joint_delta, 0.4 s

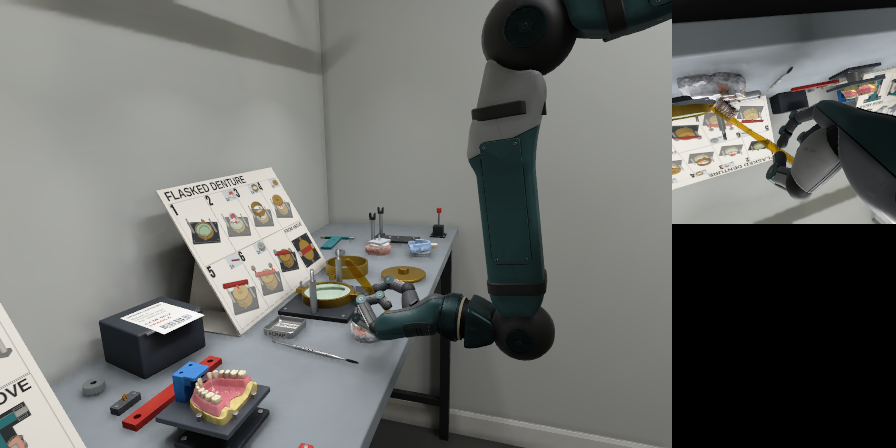R joints -56 97 91 -100 -125, 403 438 114, 85 37 37, -19 88 -44, 1, tips 20 34 106, 24 56 108, 7 45 62. Torso joints 891. Base. Camera -243 558 364, 97 -11 -22, -13 -99 -4

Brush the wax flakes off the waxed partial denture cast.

R503516416565467499t502504498i497491493m500500500 B500500500
